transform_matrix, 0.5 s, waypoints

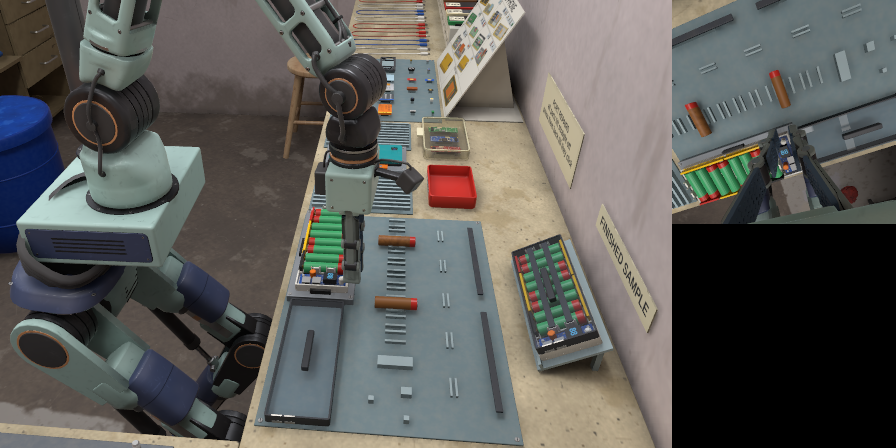R 405 -121 869, 1 0 -100, -10 -100 0, 18. Camera 439 -811 1421, -7 82 -57, 100 8 -1
matrix: 0.995 -0.096 0.009 0.405 -0.096 -0.995 0.000 -0.121 0.008 -0.001 -1.000 0.869; gripper: 0.018

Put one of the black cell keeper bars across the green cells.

matrix: 0.725 -0.688 0.004 0.492 -0.688 -0.725 -0.001 -0.174 0.004 -0.002 -1.000 0.870
